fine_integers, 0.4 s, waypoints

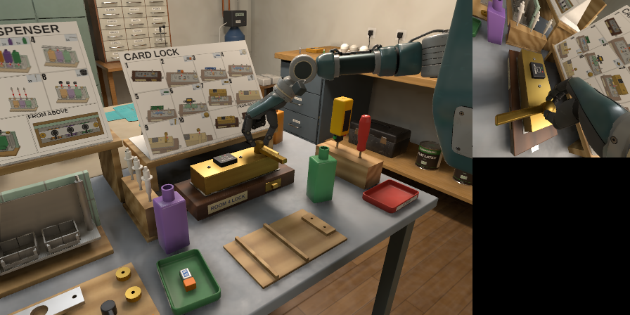R 613 1 931, 0 0 -100, 55 84 0, 17, tips 15 33 123, 23 65 125, 6 65 125, -10 41 57, -21 41 52. Camera -85 472 1288, 78 -44 -44, -50 -87 -1
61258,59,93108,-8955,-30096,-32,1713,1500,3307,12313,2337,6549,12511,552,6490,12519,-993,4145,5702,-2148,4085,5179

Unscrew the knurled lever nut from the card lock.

61249,104,93161,-8861,-30087,-146,189,1888,6776,10518,2078,4460,11680,501,4562,11514,-1013,4262,5587,-2141,4171,5101
